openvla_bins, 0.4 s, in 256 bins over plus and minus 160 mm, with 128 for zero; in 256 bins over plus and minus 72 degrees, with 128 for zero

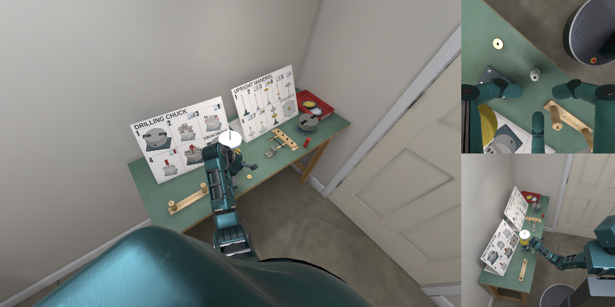R 0 104 825, 0 61 79, -72 55 -43, 45, tips 0 -32 137, 26 15 136, -26 15 136. Base. Head 46 52. Camera 825, 0 -61 -79

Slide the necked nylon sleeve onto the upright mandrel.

128 142 152 128 128 128 70 128 128 128 124 126 126 131 126 126 128 128 128 128 128
